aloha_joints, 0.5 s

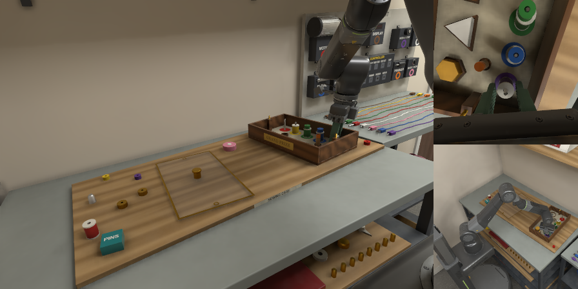R joints 29 57 70 9 49 -59, 574 -325 51, 12 6 -99, 42 -91 0, 33. Torso joints 522. Base. Camera 27 353 381, 85 -37 -38, -44 -90 -9
[0.499, 0.998, 1.213, 0.151, 0.854, -1.023, 0.30, 0.522, 0.000, 0.000, 0.000]

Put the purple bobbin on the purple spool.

[0.447, 0.899, 1.235, 0.134, 0.926, -0.952, 0.33, 0.522, 0.000, 0.000, 0.000]
